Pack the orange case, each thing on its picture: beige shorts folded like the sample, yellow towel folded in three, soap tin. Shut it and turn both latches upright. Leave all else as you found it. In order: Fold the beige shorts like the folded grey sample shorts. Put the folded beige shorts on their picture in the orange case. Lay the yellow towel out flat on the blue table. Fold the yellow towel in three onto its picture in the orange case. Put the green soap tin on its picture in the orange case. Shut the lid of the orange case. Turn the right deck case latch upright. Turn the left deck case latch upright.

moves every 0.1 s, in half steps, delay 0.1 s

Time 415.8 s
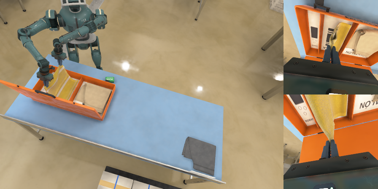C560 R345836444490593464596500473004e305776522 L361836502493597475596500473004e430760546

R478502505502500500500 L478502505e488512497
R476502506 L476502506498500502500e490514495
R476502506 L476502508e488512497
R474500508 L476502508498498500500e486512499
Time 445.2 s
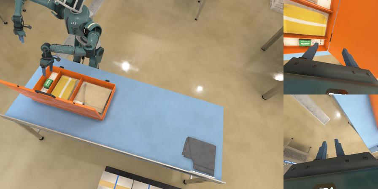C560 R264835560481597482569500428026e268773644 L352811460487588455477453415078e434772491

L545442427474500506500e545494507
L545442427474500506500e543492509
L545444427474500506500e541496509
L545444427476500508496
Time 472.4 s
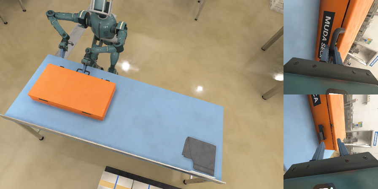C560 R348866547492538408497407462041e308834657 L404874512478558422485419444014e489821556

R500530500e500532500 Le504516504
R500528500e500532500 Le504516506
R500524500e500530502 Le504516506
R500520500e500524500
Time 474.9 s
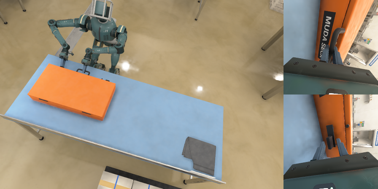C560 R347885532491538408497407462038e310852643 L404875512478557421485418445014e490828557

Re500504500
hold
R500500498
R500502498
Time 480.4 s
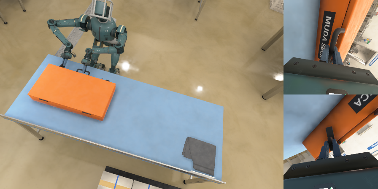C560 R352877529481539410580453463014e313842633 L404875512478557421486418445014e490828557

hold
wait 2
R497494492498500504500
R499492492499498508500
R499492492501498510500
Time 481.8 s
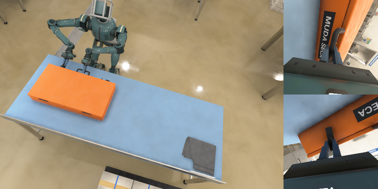C560 R355876529477539411592479467013e315838629 L404875512478557421486418445014e490828557

R507490489499496516500e509484487
R507490489501496518500
R507490489501496516505
R507490489499494514500
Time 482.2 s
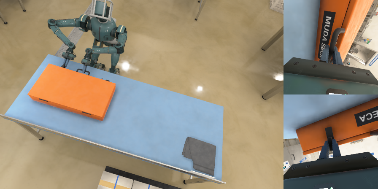C560 R356876528475539411595492470012e317836626 L404875512478557421486418445014e490828557

R509490489499494514500
R509492489501496512500
L498510496
R509492489498496506505
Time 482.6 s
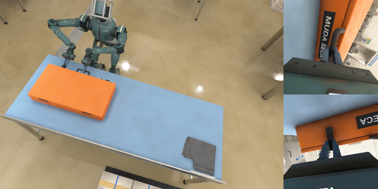C560 R356875528474539412596499472013e317835626 L404875512478557421486418445014e490828557

hold
hold
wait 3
R511492489498496506500
R511492491499494508500
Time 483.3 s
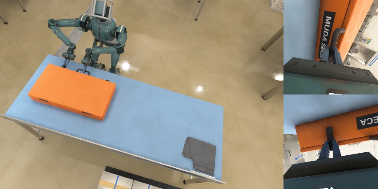C560 R356875528474539412596501472013e318834625 L404875512478557421486418445014e490828557

R511494491501494508500
R513494491501494508500
R513494491501494508500
R513496491500494506500
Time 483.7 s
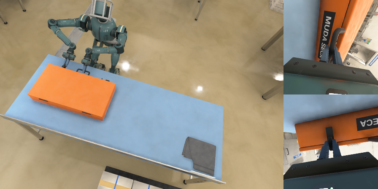C560 R357875528474538411596505474013e318834625 L404875512478557421486418445014e490828557

hold
hold
R513496491500496504500 L498512494502502500522
hold
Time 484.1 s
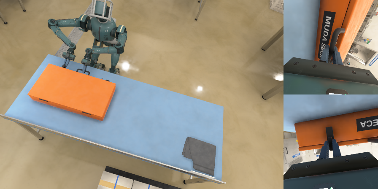C560 R357875528474538411596507474013e318834625 L404875512478557421485418445014e490828557

L500510496500500500500
L502504500
hold
hold
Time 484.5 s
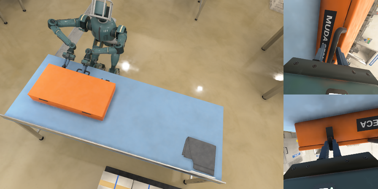C560 R357875528474538411596507474013e318834625 L403876512478557421485418445036e490829557

R512496493 L504498504
R512496493498496500500 L507490514
R512496493498498498500 L512478525
L519470537
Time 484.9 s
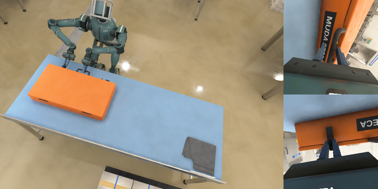C560 R357875528474538411596506474013e318834625 L404875514478557421485418445036e491828557

R510496493498498498500 L531474538
R510498495498498498500 L548482527498502502500
L565496510494504502500e569492505
R510498495500498500500 L576508495492506503500e583500508
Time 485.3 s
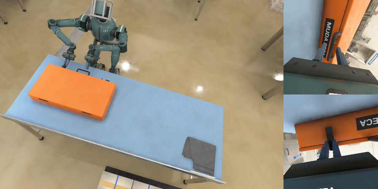C560 R357875528474538411596504473012e318834625 L413870521476556421485417446036e498824558

L581516488492506503500
L585520486492508503500
L585520484492508503500
L585518484492506503500
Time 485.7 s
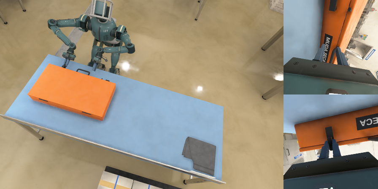C560 R357875528474538411596503473012e318834625 L430873518471550419484414452036e517827560

L585518484492506501500e593524538
L585518486492506501500e587526544
L585516486492506503500e588530552
L585518484492506503500e584534558
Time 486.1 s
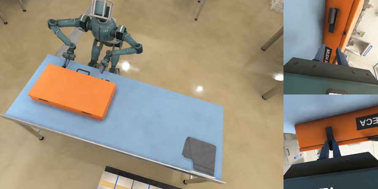C560 R357875528474538411596503473012e318834625 L448876515466545417483411458036e538833568

L579518487492506503500e576536561
L571516489492506503500e560532558
L559512490494506502500
L543510491496504500500
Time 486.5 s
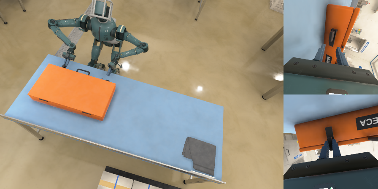C560 R357875528474538411596503473012e318834625 L465880512461539417483408464036e554840581

L526506494
hold
hold
L502502500
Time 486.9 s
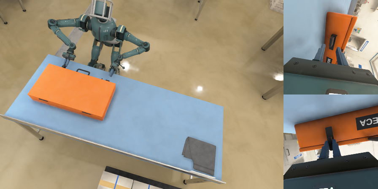C560 R357875528474538411596503473012e318834625 L469881511460538417483408466036e559843586

hold
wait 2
L497502492
L495506484
L492510476
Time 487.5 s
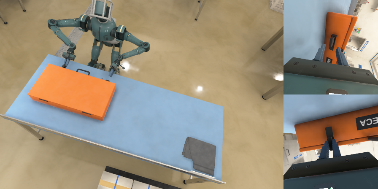C560 R357875528474538411596503473012e318834625 L469881510460538417483408466036e558843586

L490512473
L488512471498500502500
L488512471
L490512471
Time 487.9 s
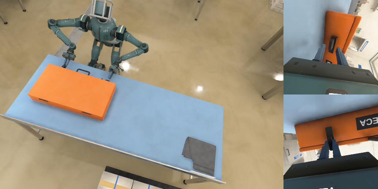C560 R357875528474538411596503473012e318834625 L466883504460537417484407466036e555843582

L490512471
L492510474
L495506482
L497504492
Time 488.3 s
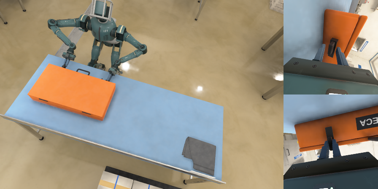C560 R357875528474538411596503473012e318834625 L464885499460537417484407466036e551843577

hold
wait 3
L504502498
hold
hold
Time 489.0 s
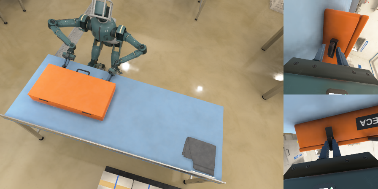C560 R357875528474538411596503473012e318834625 L464886498460537416484407466036e550843577

hold
L502500500500500500496
hold
L500502500500500500496
L500502500500500500496
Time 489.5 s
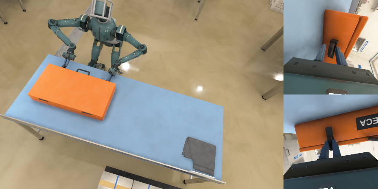C560 R357875528474538411596503473012e318834625 L464886498460537416484407467030e551843577

L500500500500500500496
L502500500500500502496
L502500498500500502496
L502502498500500500496
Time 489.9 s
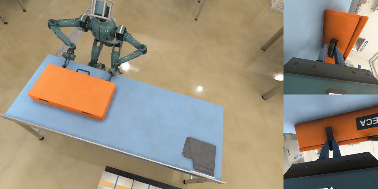C560 R357875528474538411596503473012e318834625 L464886498459537416484407467022e551843577

L500502500500500500496
L500502500500500500496
L500500500500500500496
hold
L500502500502500500496
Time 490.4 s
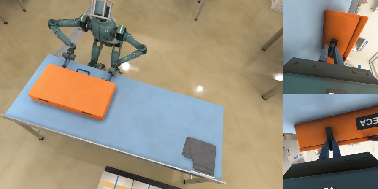C560 R357875528474538411596503473012e318834625 L464886498460537416484407467018e551844577

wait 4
L500500500500500498500
L500500500500500494500
L500498500497502490500
L500496500495504486505e494484496
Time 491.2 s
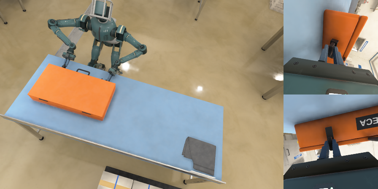C560 R357875528474538411596503473012e318834625 L464885498460537416483407467017e550843577

L500496500495506482500
L498494500493508480500
L498494498493508478500
L498494498493508478500
